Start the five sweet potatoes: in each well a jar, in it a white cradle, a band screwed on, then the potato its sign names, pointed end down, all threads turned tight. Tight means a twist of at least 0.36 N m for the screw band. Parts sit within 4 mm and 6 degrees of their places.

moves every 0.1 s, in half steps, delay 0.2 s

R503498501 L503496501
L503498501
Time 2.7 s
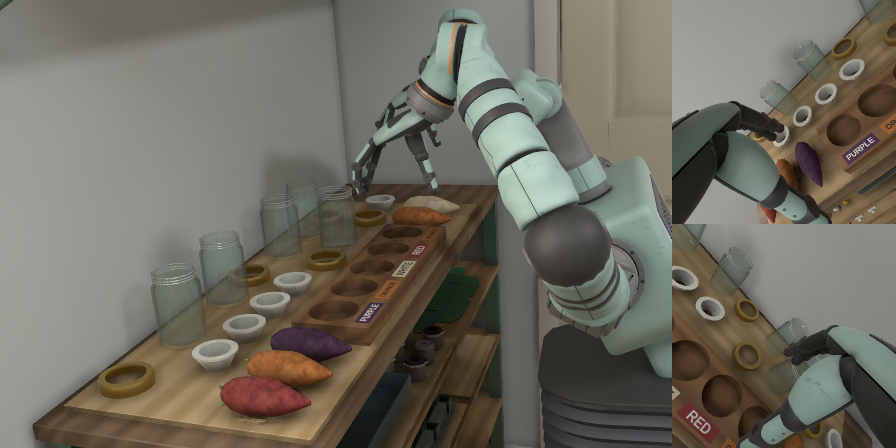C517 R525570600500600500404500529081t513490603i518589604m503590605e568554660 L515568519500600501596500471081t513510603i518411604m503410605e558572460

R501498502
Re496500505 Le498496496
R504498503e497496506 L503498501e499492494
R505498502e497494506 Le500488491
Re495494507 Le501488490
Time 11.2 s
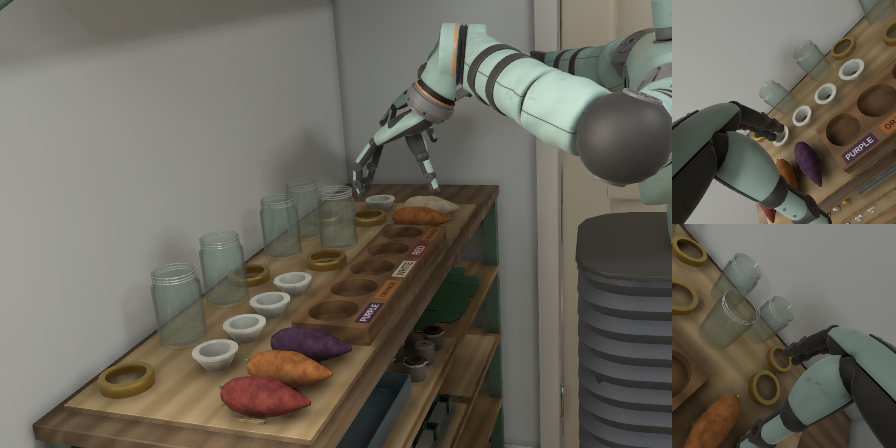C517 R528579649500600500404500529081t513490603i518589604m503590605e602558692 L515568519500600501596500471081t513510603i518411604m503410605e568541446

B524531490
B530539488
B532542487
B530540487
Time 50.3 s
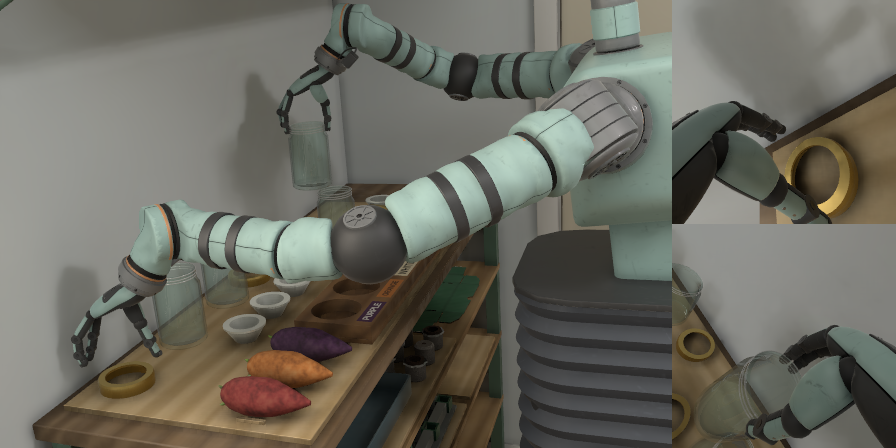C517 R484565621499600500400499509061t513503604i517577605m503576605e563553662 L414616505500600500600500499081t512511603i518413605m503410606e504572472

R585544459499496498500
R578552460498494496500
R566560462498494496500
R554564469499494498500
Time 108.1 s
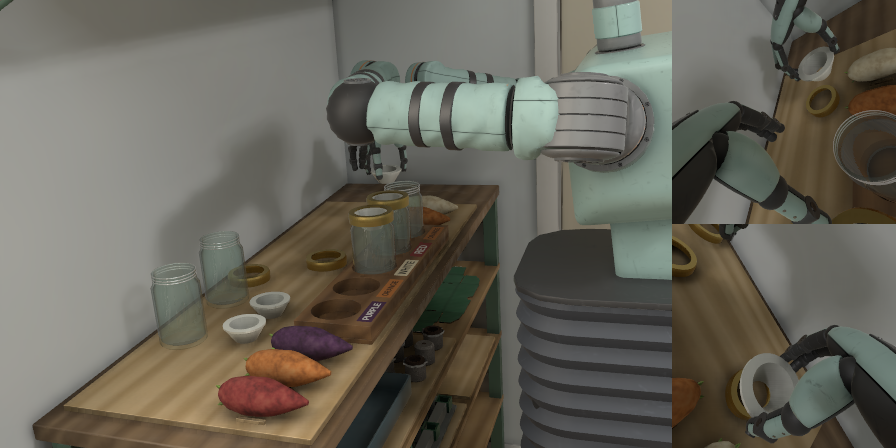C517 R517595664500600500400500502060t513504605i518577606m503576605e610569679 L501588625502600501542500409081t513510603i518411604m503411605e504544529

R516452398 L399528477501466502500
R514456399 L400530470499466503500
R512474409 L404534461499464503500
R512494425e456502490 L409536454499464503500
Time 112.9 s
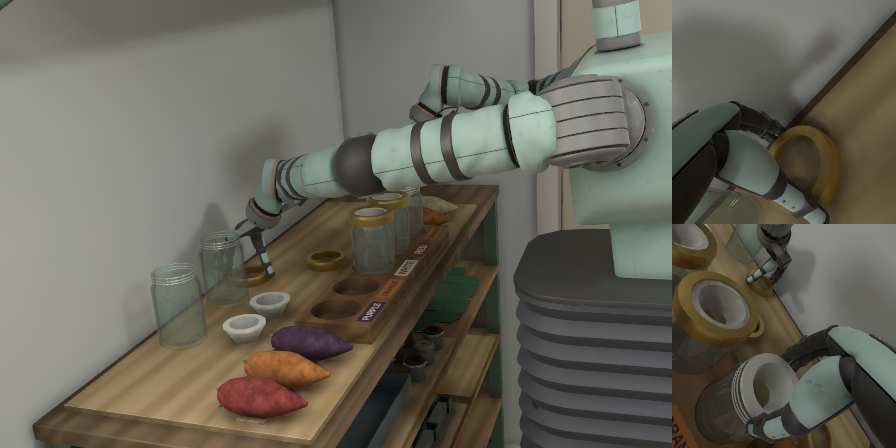C517 R522596629500600497400500501061t513504605i517577605m504576605e600571677 L447625600500600500593500464077t513506604i518418605m503415605e506562528

R501494497t500498500i500502500m500502500 Li499514502
R501482497t500498500i500502500m500502500 Lt500485502i500514502m500506500
R502472499497500499500t500498500i500502500m500503500 L503496496t501483501i500514501
R501476506491500500500t500492500i500507500m500508500 L503480496
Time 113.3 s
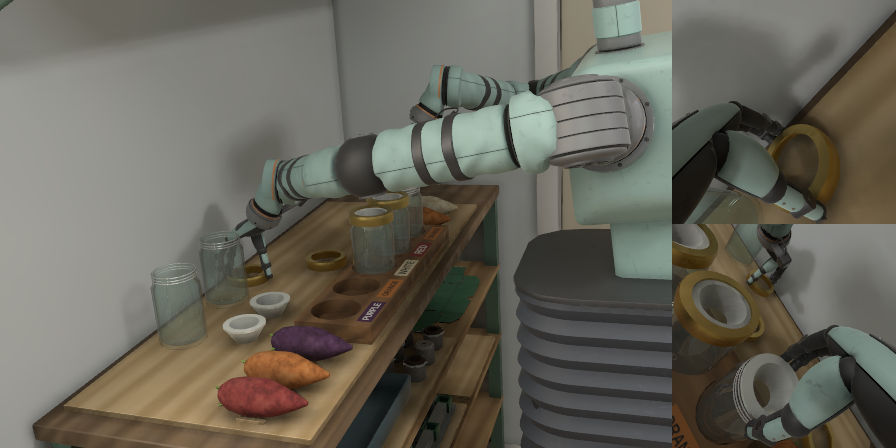C517 R522595629500600497400500501065t513501604i517579605m504579605e600570677 L447625600500600500593500464072t512502605i518418606m503418605e506562528

R500490513482500501500t500489499i500508499m500510500 L504462498i499513501
R502496521473500501500e537520501 L510438506500502500500
R504498528466500500500i500502499 L521424514500504500500
R503502530464500501500 L539424529500504500500
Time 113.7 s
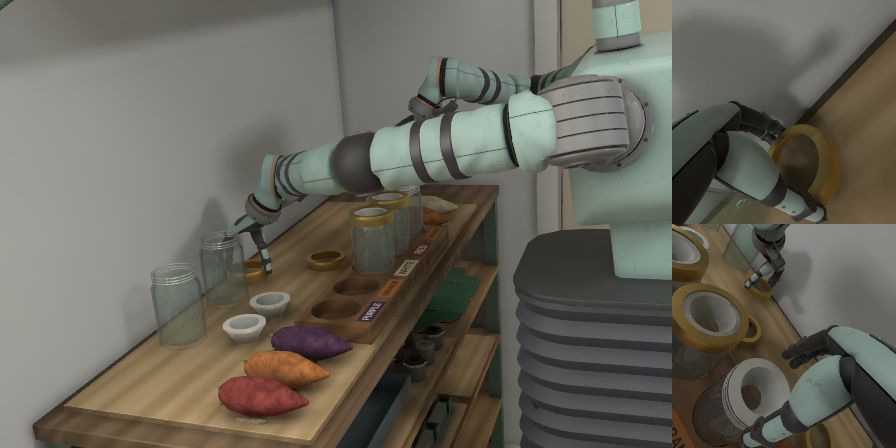C517 R522592631500599487400500501081t513492604i517587605m503587606e605570678 L447619600500600500593500464071t512503605i518419606m503419606e504558527

R502506529464500501500 L554430546500504500500
R503512526464500501500 L567442557500506500500
R501518522462502502500 L575452559499506498500e520470541
R501522518462502500500 L583458553500506500500e517470536
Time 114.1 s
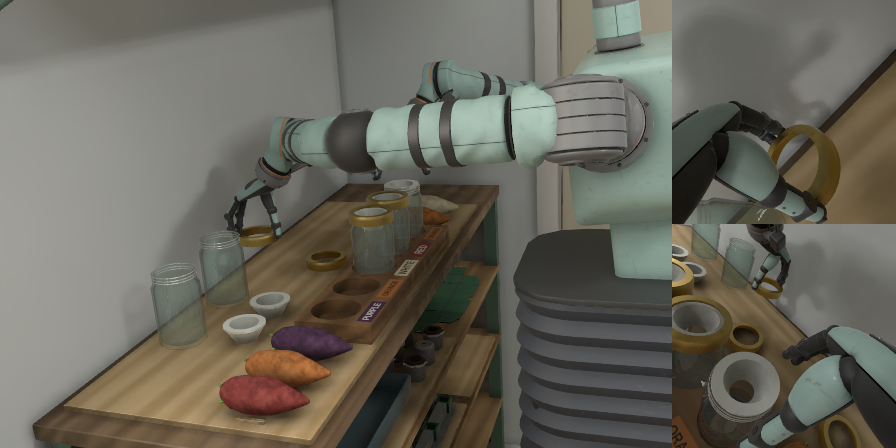C517 R522593637500592460400500501081t513490603i517585605m503589605e614575677 L456604609499600500592501461071t512503605i518419606m503419606e505551530

R502524512463500499500 L592462544500506500500e515474528
R501526506464500501500 L597464532502506499500
R501528502464500501500 L600466525502506499500
R502528499464500501500 L602470520499506498500
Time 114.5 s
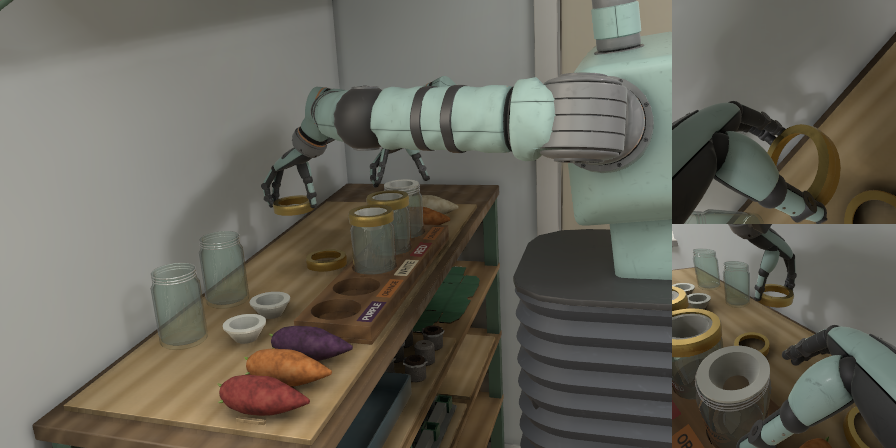C517 R522598640499577436400500501081t513490603i517585605m503589605e617585673 L475596620499600500590500457071t512503605i518419606m503419606e507544535

R501528497464500501500e497550470 L604472516499506498500
R501528497466500500500e495548469 L605474514499506498500
R502526495468500499500 L605476514500506500500
R501522490475500500500 L602480513500506500500
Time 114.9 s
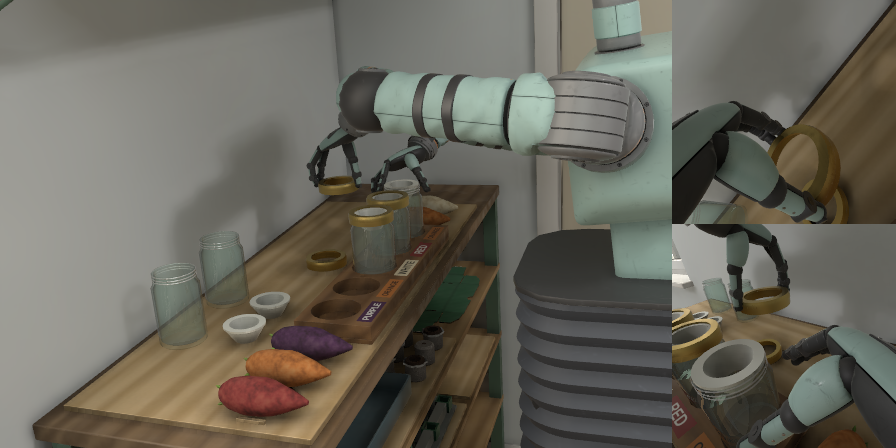C517 R522604640499556417400500501081t513490603i517585605m503589605e618595667 L498590625500600500588500453071t512503605i518419606m503419606e510539539

R502516483484500500500 L593488511
R501516468493500499500 L567502507499504498500
R500516457t500502501i501500500m500497500 L542512502
R500516457t500504501i500497500m500495500 L520510498
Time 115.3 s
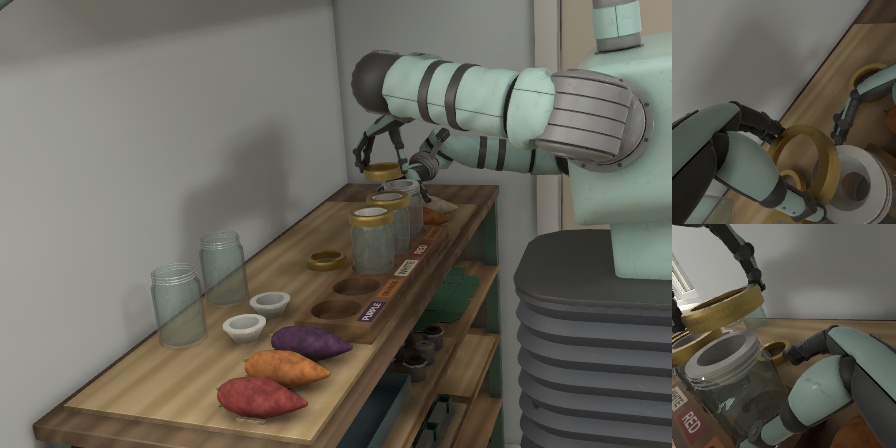C517 R522609637499541409400500501081t513490603i517585605m503589605e618600663 L519587628499600500586501450071t512503605i518419606m503419606e516535545

R500512462t500504501i500498500
R501506477500500500500t500505501i500504499m500495500
Rt500499500m500495500
Rm500495500
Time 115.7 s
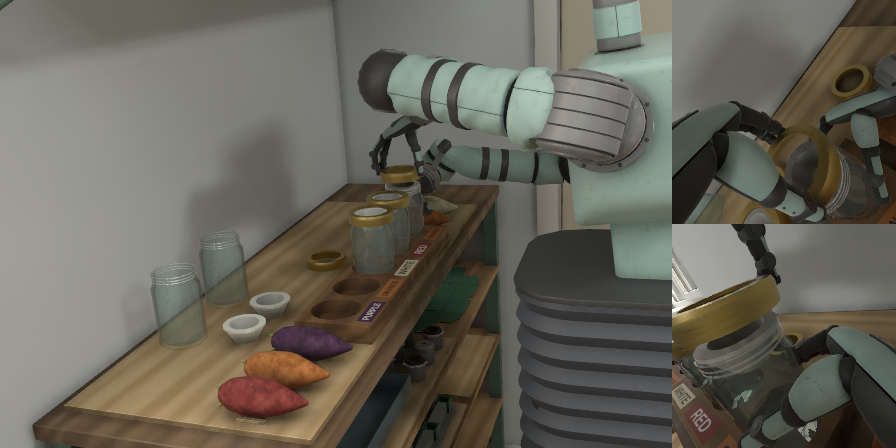C517 R522613630499541409400500501080t513491604i518583606m504585605e618603660 L522589629500600499586500449071t512503605i518419606m503419606e516536546

Rm500495500
Rt500504501i500497501m500499500
Rt500512503i500492502m500497500
Rt500520503i500488503m500494500
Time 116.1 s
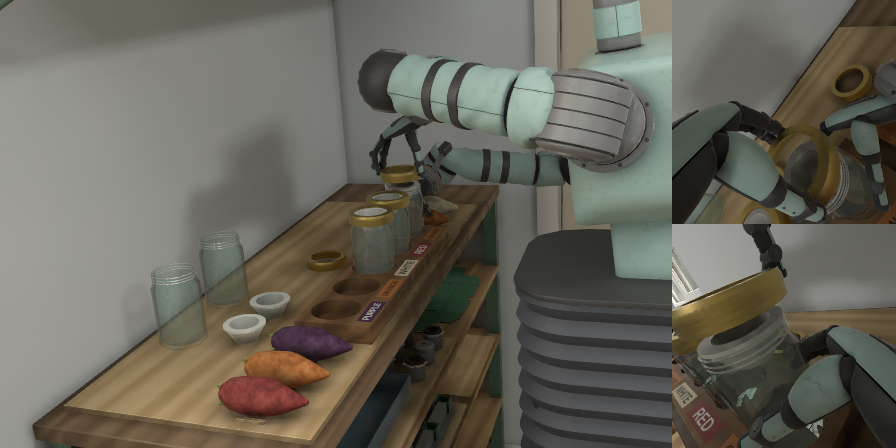C517 R522613629499540409400500501081t513491604i518587605m503581605e618603660 L522589629500600500586500449071t512503605i518419606m503419606e516536546

Rt500518502i500489502m500493500
Rt500518502i500489502m500491500
hold
Rm500491500 L501496497
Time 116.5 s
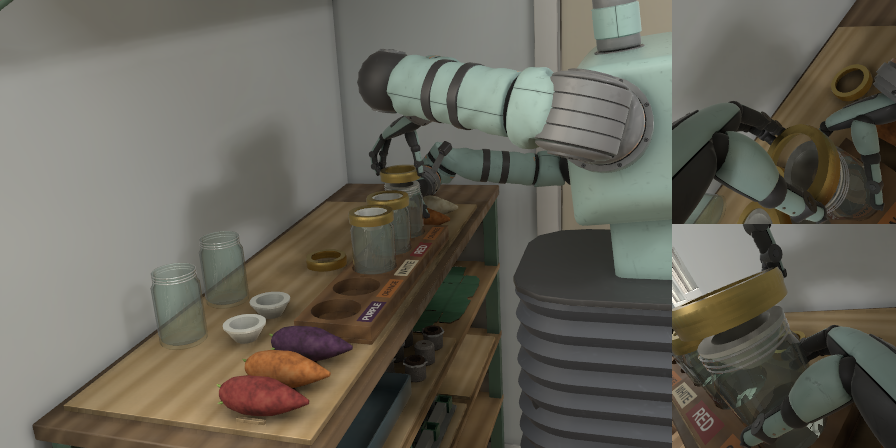C517 R522613629499540409400500501072t513497605i518583606m503581605e618603660 L522589629500600499586500449071t512503605i518419606m503419606e516536546

hold
R503496496
hold
hold
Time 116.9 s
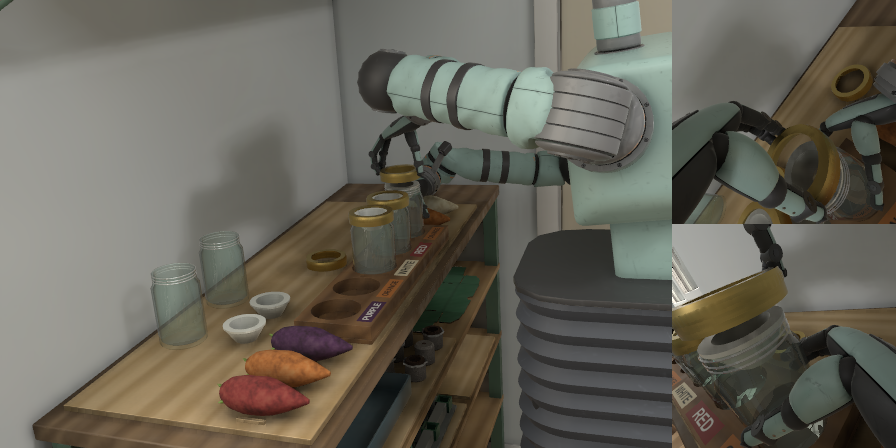C517 R522613629499541409400500501072t512497605i518582606m503581605e618603660 L522589629500600499586500449071t512503605i518419606m503419606e516536546

hold
hold
hold
hold
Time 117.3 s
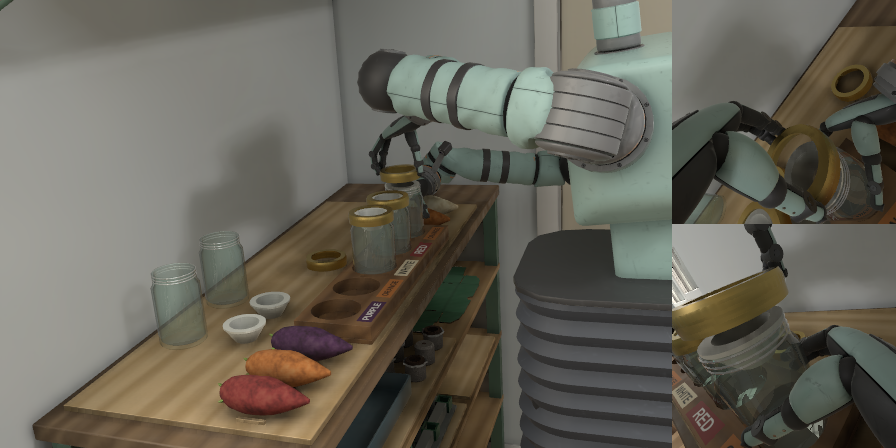C517 R522613629499541409400500501072t512497605i518582606m503581605e618603660 L522589629500600499586500449071t512503605i518419606m503419606e516536546

hold
hold
hold
hold
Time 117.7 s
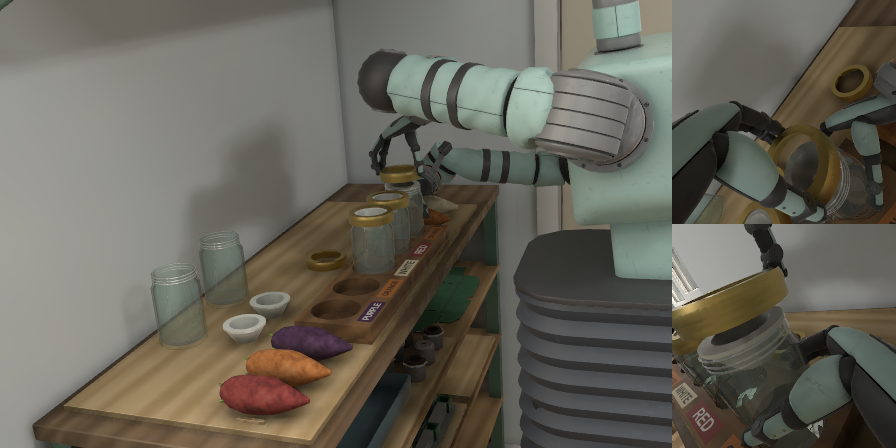C517 R522613629499541409400500501072t512497605i518582606m503581605e618603660 L522589629500600499586500449071t512503605i518419606m503419606e516536546

Lt501484502
hold
hold
hold
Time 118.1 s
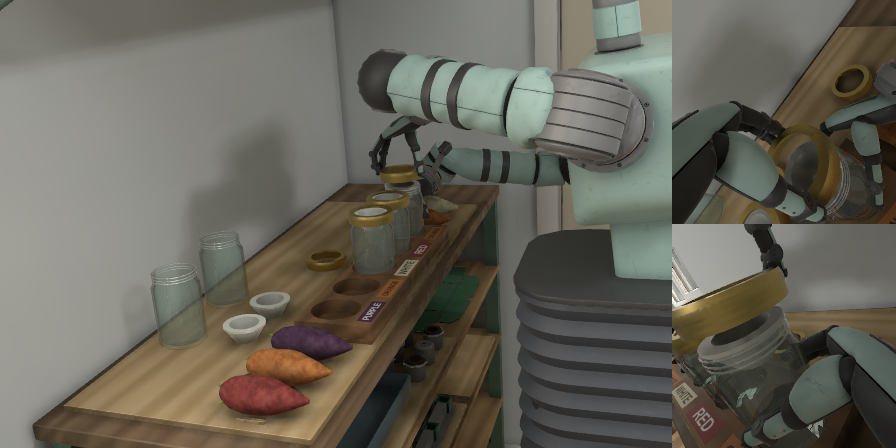C517 R522613629499541409400500501072t512497605i518582606m503581605e618603660 L522589629500600499586500449072t512503605i518419606m503419606e516536546

hold
hold
Rt502517502i499491501
hold
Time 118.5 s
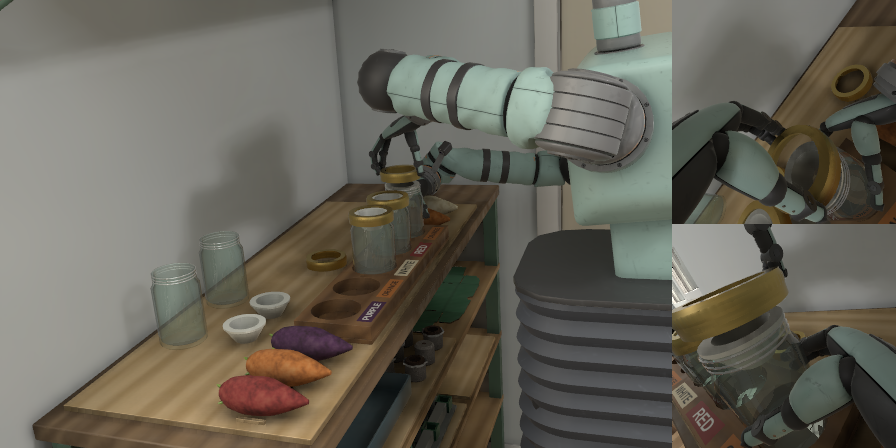C517 R522613629499541409400500501072t512497605i518582606m503581605e618603660 L522589629500600499586500449072t513503605i518419606m503419606e516536546

hold
hold
hold
hold
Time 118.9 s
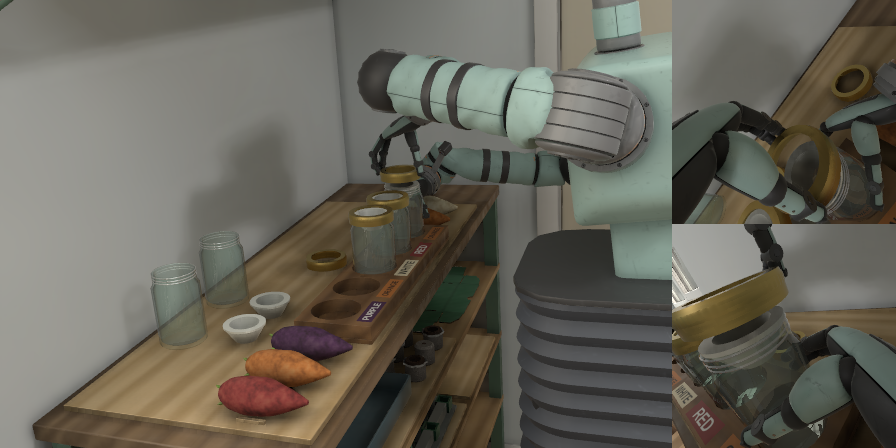C517 R522613629499541409400500501072t513497605i517582606m503581605e618603660 L522589629500600499586500449072t513503605i518419606m503419606e516536546

hold
hold
hold
hold
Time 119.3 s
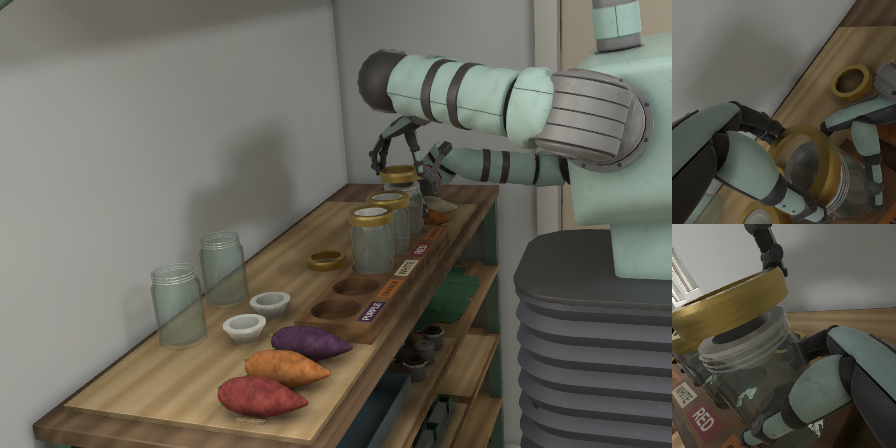C517 R522613629499541409400500501072t513497605i517582606m503581605e618603660 L522589629500600499586500449072t513503605i518419606m503419606e516536546

hold
Rt500516502m501491500
hold
hold
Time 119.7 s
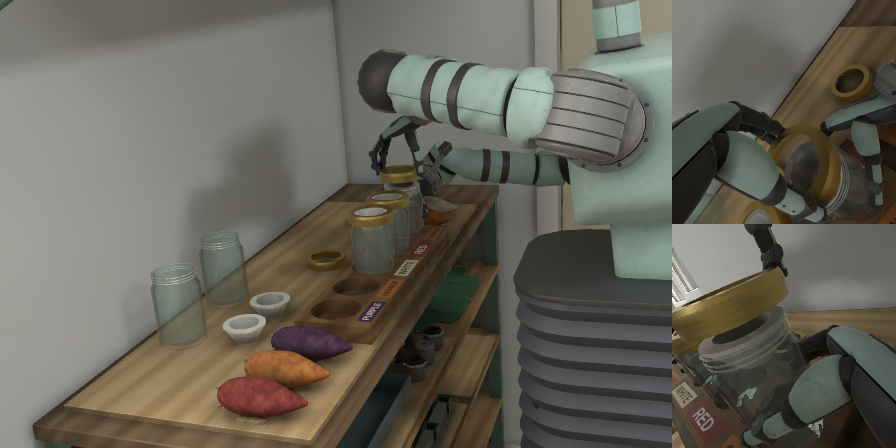C517 R522613629499541409400500501072t513497605i517582606m503581605e618603660 L522589629500600499586500449072t513503605i518419606m503419606e516536546

L503498496
L503504494t501485502
L505510493
L503516494
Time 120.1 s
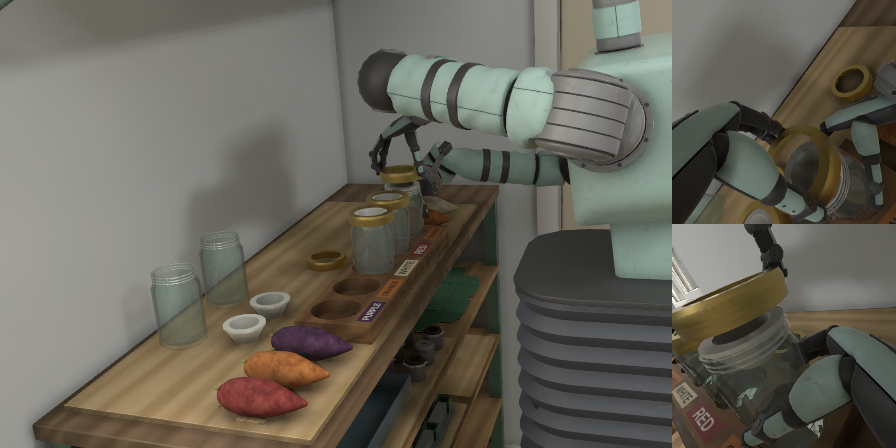C517 R522613629499541409400500501072t512497605i517582606m503581605e618603660 L522590629500600499586500449072t513503605i518419606m503419606e516536546

L502518495
L503512496
L503506496502508499500
L503502496502542499500
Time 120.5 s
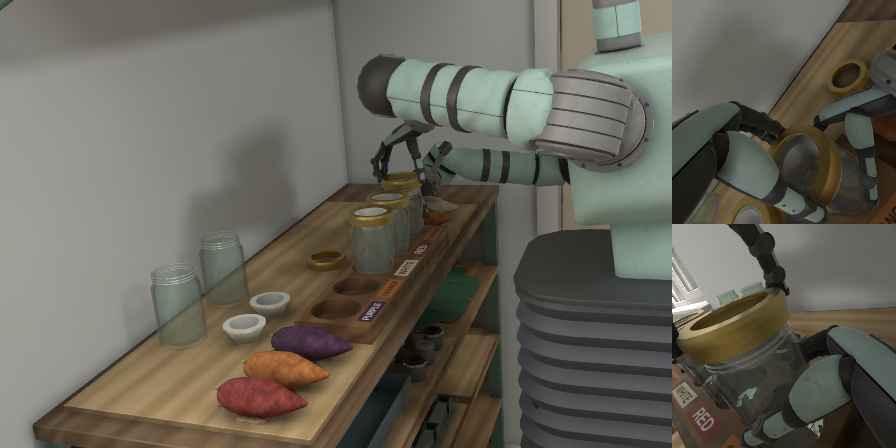C517 R522613629499541409400500501072t512497605i517582606m503581605e618603660 L523594628500600499586500449072t513503605i518419606m503419606e516538546

L503500496500578500500e460532451
L502500495500596500500t500486502
L502500495500600500500
L500500496499602498500
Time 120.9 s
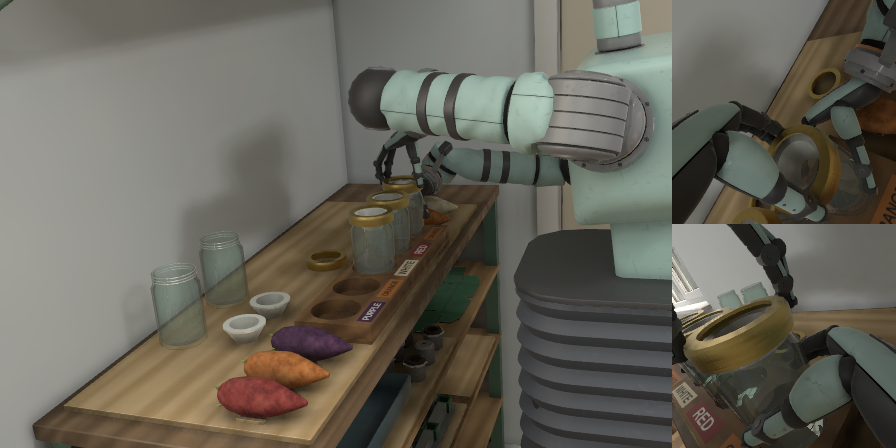C517 R522613629499541409400500501072t512497605i517581606m503581605e619603660 L523595628500600500560500420072t513503605i517419606m503419606e509544537

L501500497499602498500
L501500497501600497500
L500500496501600497500
L500500496500600500500t499486502
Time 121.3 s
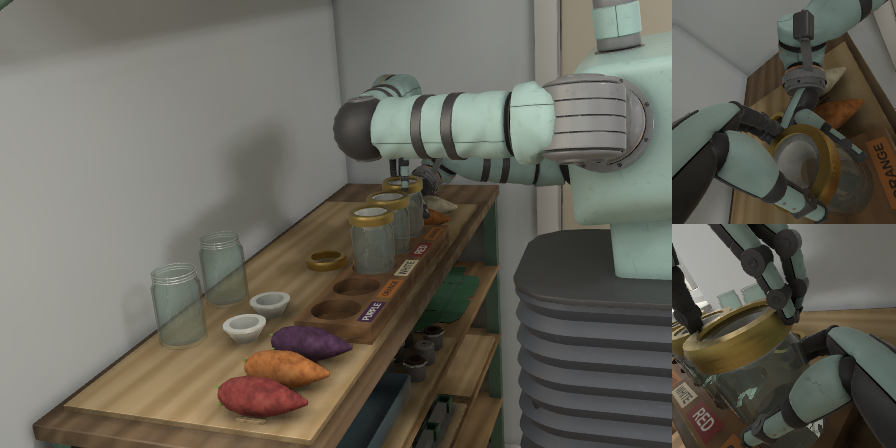C517 R522613629499541409400500501072t512497605i517581606m503581605e619603660 L522595628499600499488499401072t513503605i517419606m503419606e507554533

L503498496500598500500
L503498496499588498500
L503500496499578498500
L503500496500564500500t499491501i500509501m501503500e579456583
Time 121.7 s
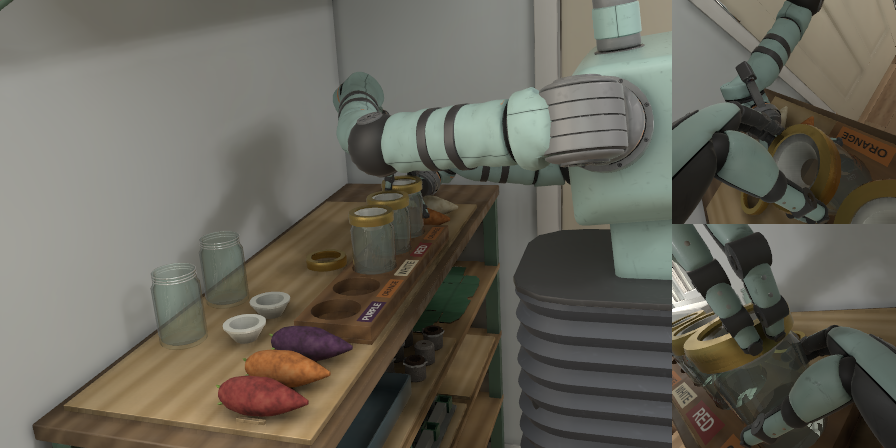C517 R522613629499541409400500501072t513497605i517582606m503581605e618603660 L522595628500600500424500434072t513503605i518419606m503419606e515557545

L503496496501536502500t500497500i500503500m500501500
L503492496499506503500t501500500i500499500m500499500
Rt498515502i501491502 L502486495498482501500t500501500i500498500m500498500e475494479
L501480493500462500500t500501500m500498500e447500452
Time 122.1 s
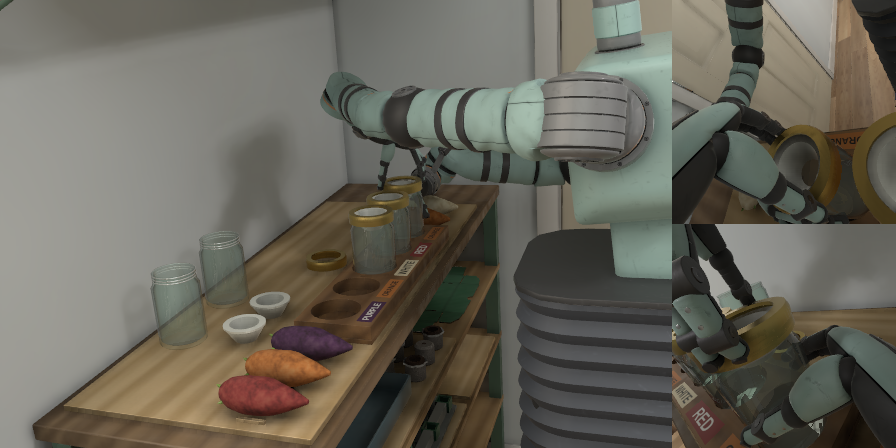C517 R522613629499541409400500501072t513497605i517582606m503581605e618603660 L522595629500600500406501466073t513504605i518418606m503419605e525551555

L502486492500432500500t500502500i500498500m500497500e429506427
L502494495501408502500i500498500m500497500e429494415
L504498495503396501500t500503499i500497499m500494500
L505496497502394499500t500503499i500497499
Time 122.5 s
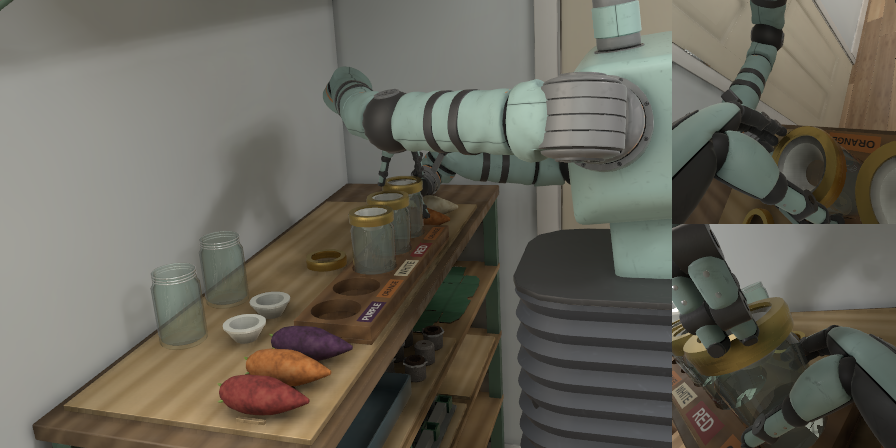C517 R522613629499541409400500501073t512496605i518582606m503581605e618603660 L522593628499600499426499433078t513506605i518415606m503416606e511550540

L504496498502396499500t500503499
Rt501516502 L503496496502396499500
L503498496502396499500
L503498496502394499500t500501500
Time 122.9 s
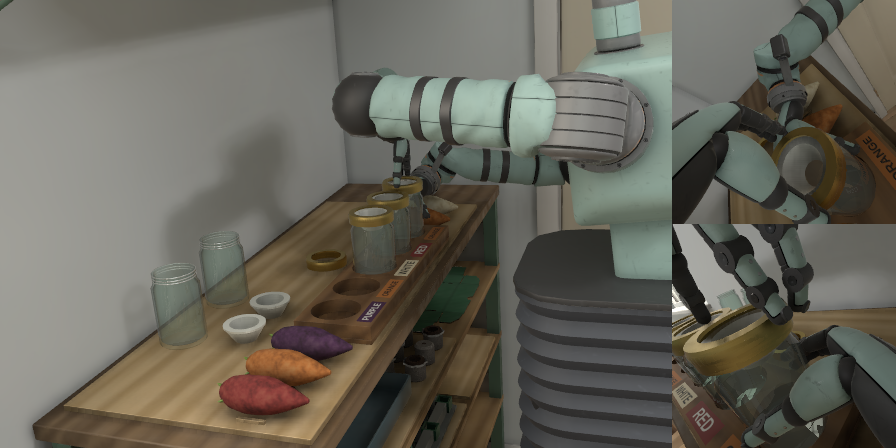C517 R522613629499541409400500501073t512496605i518582606m503581605e619603660 L522593628499600499495499400081t513509604i518413605m503411606e508533534

L501498497503394501500
L499500498501400502500t499493501i500503501m501503500
L502506499501426502500t500491501i500509501m501508500
L504508498501456502500t500495501i500506501m501500500
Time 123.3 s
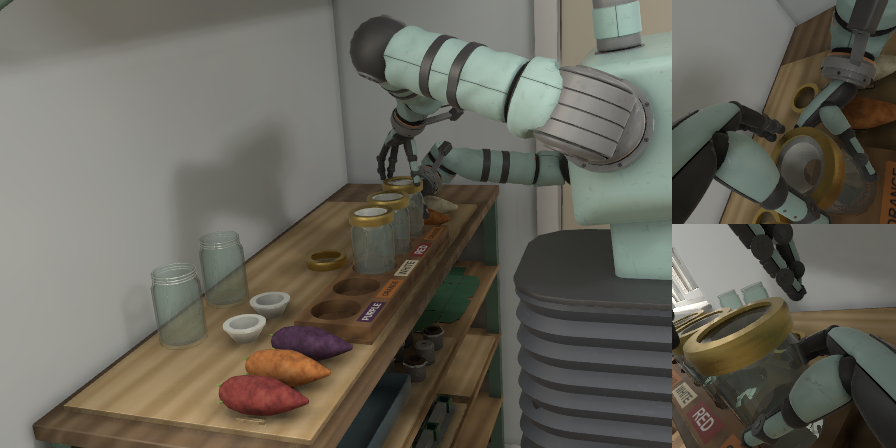C517 R522613629499540409400500501072t512497605i518582606m503581605e618603660 L522593628500600500567500426081t513510603i518413605m503411606e520520545

L501504497500478500500t500494501i500501500m500499500
Lt501486502i499503501m499500500
Lt501480502i499508502m500505500
L503498496t501482502i500509502
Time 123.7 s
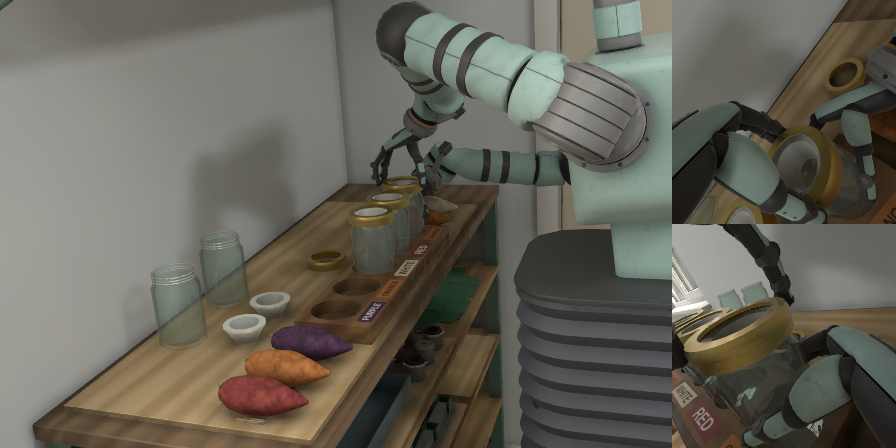C517 R522613629499540409400500501072t512497605i518582606m503580605e618603660 L522595628500600500586500449077t512505604i518417606m504413606e524520549

Lt501482501i500512501m500505500
L501498497500502500500
L499500498500530500500
L501500497500570500500t501482501
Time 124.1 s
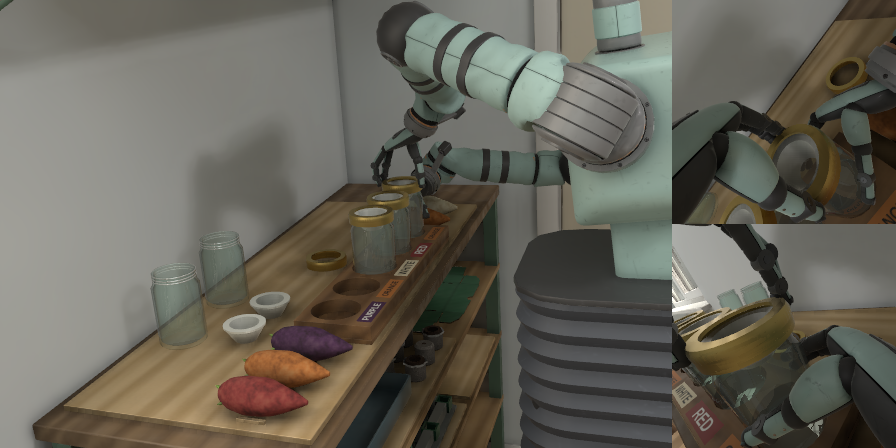C517 R522613629499540409400500501072t512497605i517582606m503581605e618603660 L523595628500600500586500449072t512502605i518418606m504417606e524520549

L500500496500594500500t501481501i500511502e436538444
L500500496500602500500
L501500497502602499500
L502500499502600499500
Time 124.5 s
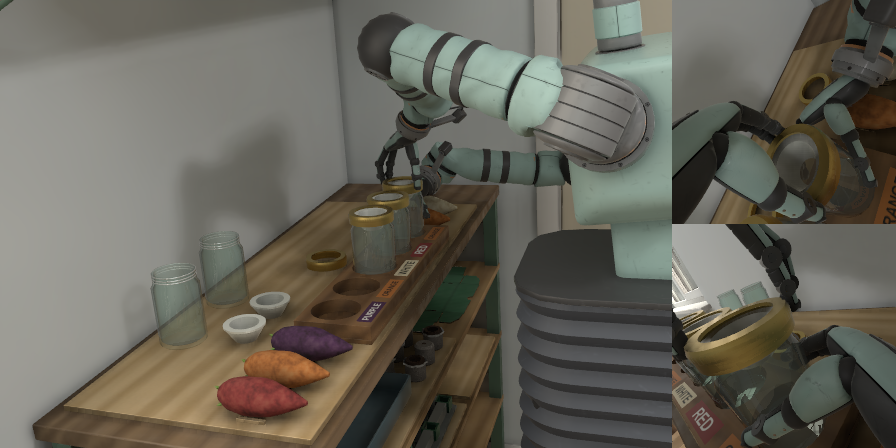C517 R522613629499541409400500501072t512497605i517582606m503580605e618603660 L523595628500600499548499412072t512502605i518417606m503417605e512527539

Rt502516502i500492501 L502500499502600499500
L502500499501602497500
L501500497499602498500
L504500498502602499500t500483501i500513502
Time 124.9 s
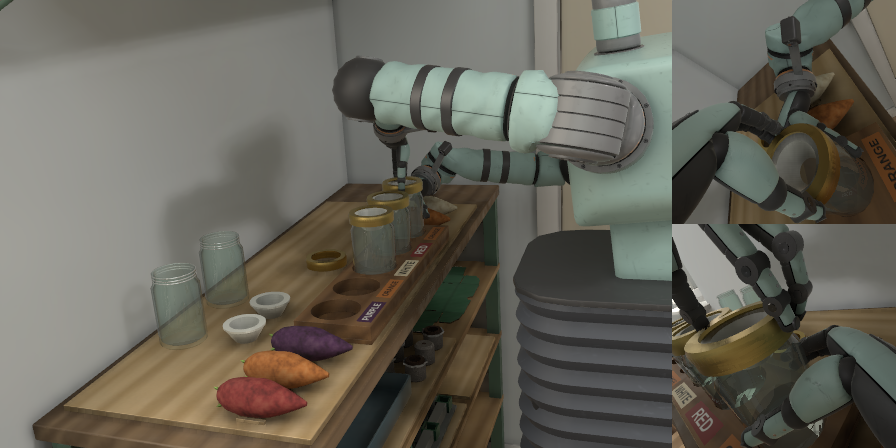C517 R522613629499541409400500502072t512497605i517582606m503580605e619603660 L522595628499600499476499403072t512501605i518417606m503417605e507544535

L504500498502592499500
L503500496501580497500e569504577
L503498496500572500500t499485501i499511502
L504498495501546502500t500494501i500505501m500501500
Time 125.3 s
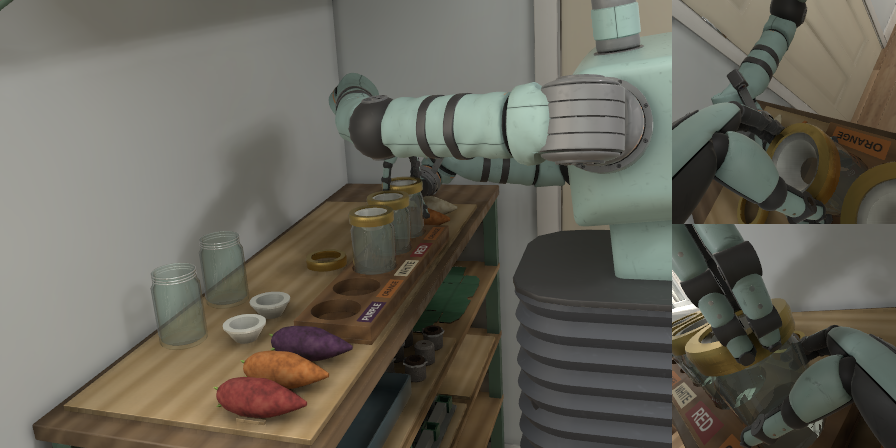C517 R522613629499541409400500501072t513497605i517582606m503580605e619603660 L522595628500600500418500442072t512501605i518417606m503417605e517551548

L506496494500516500500t500501500i500500501m500499500
L502488495500490500500t500501500i500499500
L501482493500472500500t500501500i500498500m500498500
L501484493500442500500t500501500i500498499m500497500
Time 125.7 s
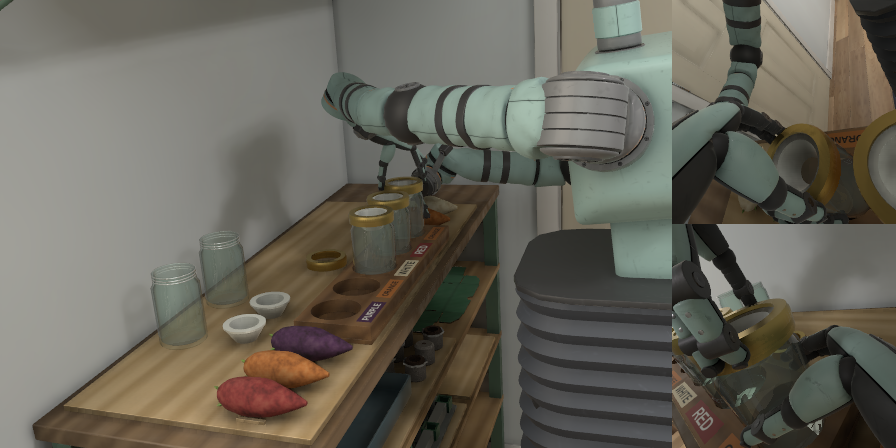C517 R522613629499540409400500501072t513497605i517582606m503580605e618603660 L522595629500600500406500465075t513503605i518416606m503417605e523550554

L502490495501412502500t500505499i500497499m500495500
L504496495503398501500t500505499
L504496495504396498500t500505499
L503496496502396499500i500497499
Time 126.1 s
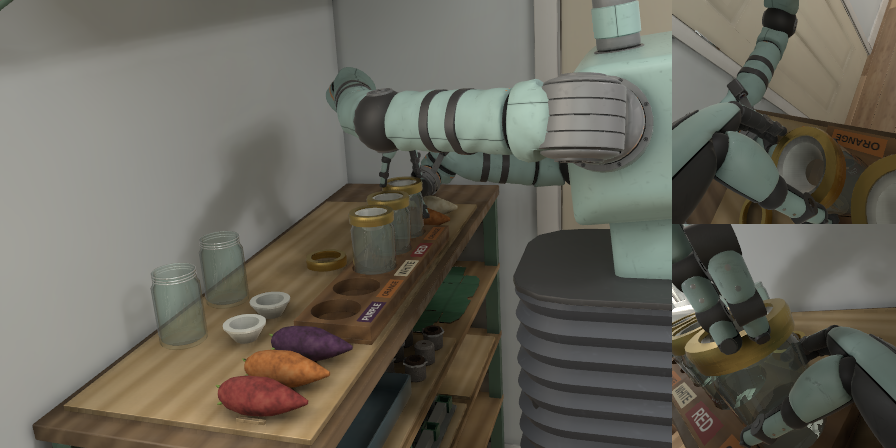C517 R522613629499541409400500501072t513497605i518582606m503580605e619603660 L522593628499600499436498423080t513506604i518415606m503413605e509547538

L504496498502396499500
L504496498502396499500
Re496500500 L501498497502396499500e556414545
Rt500515502m500491501 L501500497503394501500
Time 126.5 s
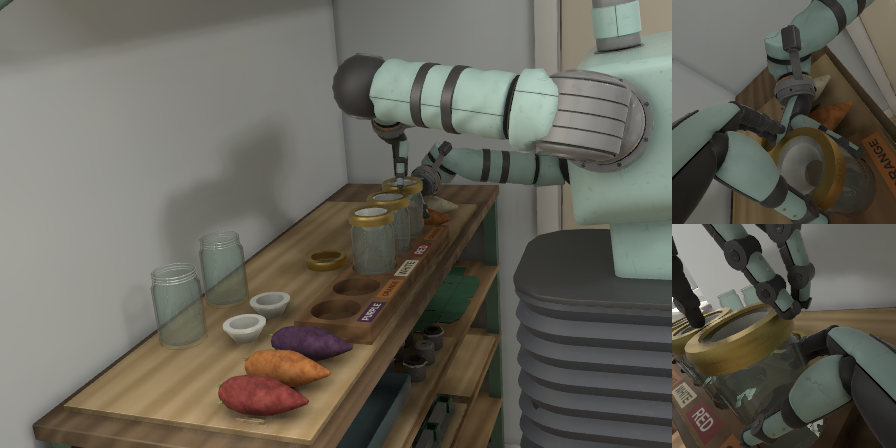C517 R522613629499541409400500501072t513497605i518582606m503580605e619603660 L522593628500600499509499400081t513510604i518412605m503411605e511527536

L502500499501396502500
L500496500501430502500e543496545
L502496499501472502500e494532510
Le469556494
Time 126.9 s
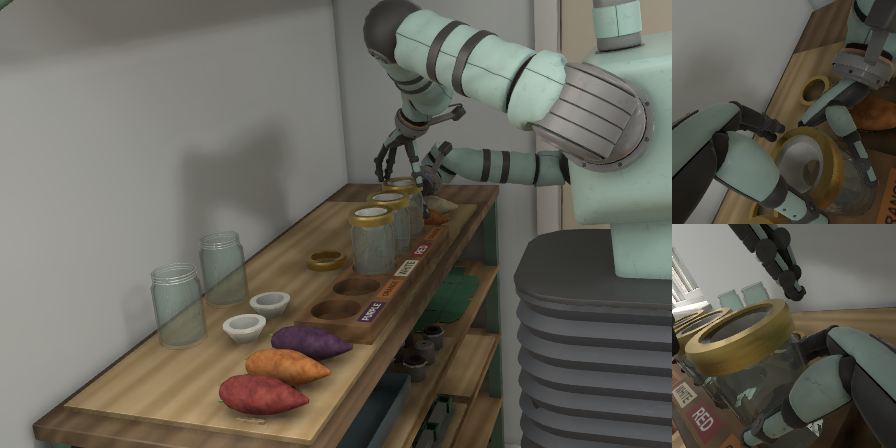C517 R522613629499541409400500501072t512497605i518582606m503581606e618603660 L523594628500600500574500433081t513510603i518412605m503411605e523517547

L499500494500494500500t500497501i500504501m500503500e474552494
L502506495500482500500t500491501i500510501m500509500e493540508
L504506500500476500500t500497501i500504501m500501500
L504504500500484500500t500493501i500503500m500502500
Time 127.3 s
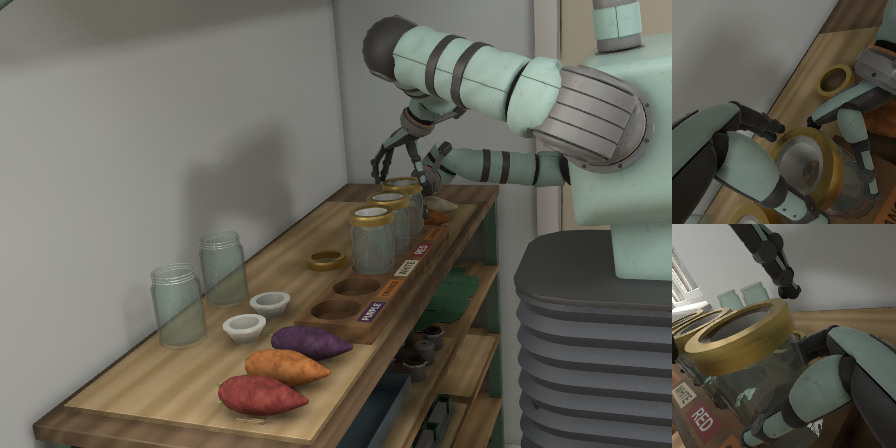C517 R522613629499541409400500501072t513497605i518581606m503580606e618603660 L522594628500600500580500441081t513508604i518415606m503413605e518527546

L503500496t501487502i499507501m500502500
Lt501482503i499511502m500506501
Lm500505500
Lt501482502i499513501m500505500
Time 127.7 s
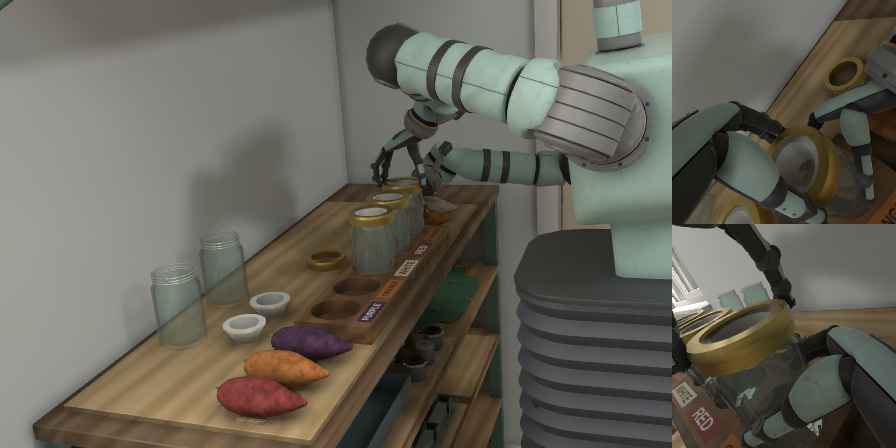C517 R522613629499541409400500501072t512497605i517582606m503581606e618603660 L523595628500600500586500449074t513504605i518418606m503417605e520527548

L501498497500506500500
L501500497500542500500
L501500497500580500500t500482501
L500500496500596500500
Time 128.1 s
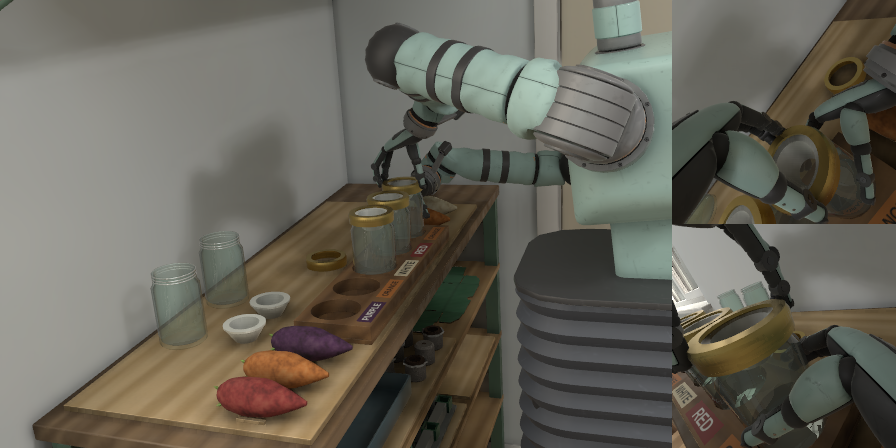C517 R522613629499541409400500501072t512497605i517582606m503581606e618603660 L523595628500600500582500443072t513503605i518419606m503419606e517529545

L500500496500600500500
L501500497502602499500
L501500497502602499500t498483501i500514501m501504500
L501498497502600499500
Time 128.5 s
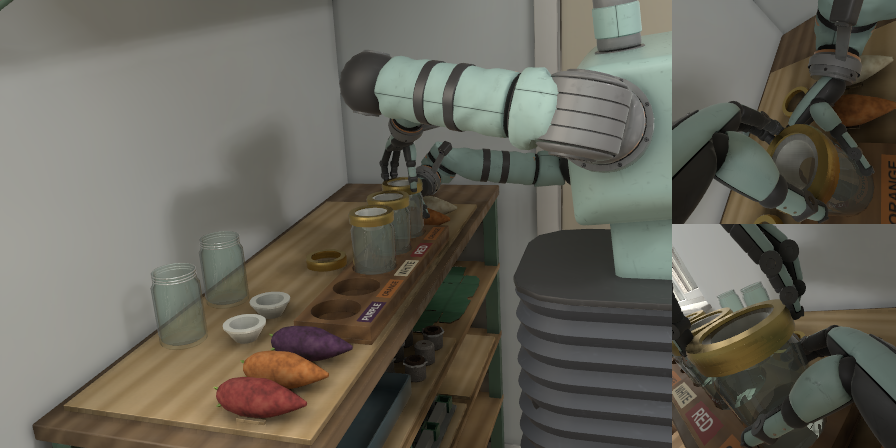C517 R522613629499541409400500501072t512497605i517582606m503581606e618603660 L523596628500600499525499403072t514503605i518418606m503418605e507539534

L501498497502600499500
L501498497499600498500
L502498499499600498500
L504498498502588499500
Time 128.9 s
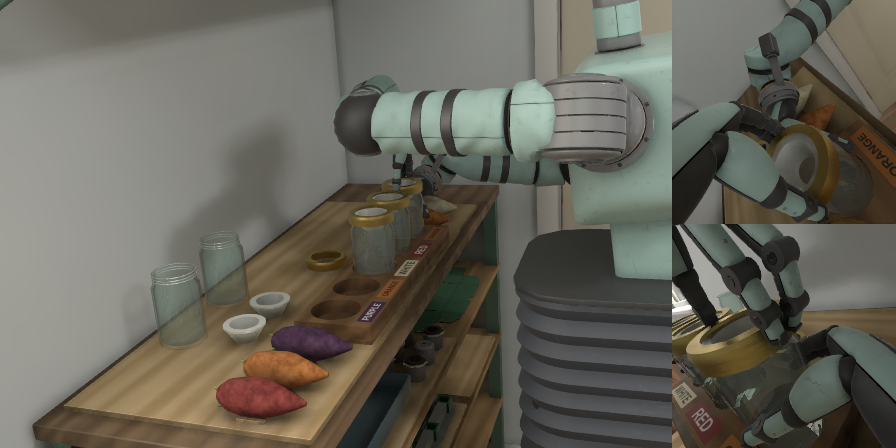C517 R522613629499541409400500501072t512497605i517582606m503581606e618603660 L522596628499600500452499412072t513503605i518419606m503418605e509552537

L503498496500576500500
L503498496500564500500
L504498495500538500500
hold
